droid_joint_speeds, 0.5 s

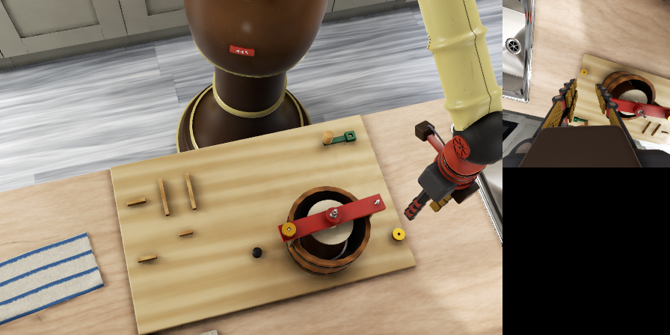R joints -36 32 25 67 0 56 -7, 597 418 1140, 0 0 -100, 69 -72 1, 40. Torso joints 410. Base. Camera 1034 136 2141, -41 -4 -91, -18 98 4

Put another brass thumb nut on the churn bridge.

[-0.01, 0.25, 0.10, -0.08, 0.00, -0.27, -0.03, 0.70, 0.000, 0.000, 0.000, 0.000]
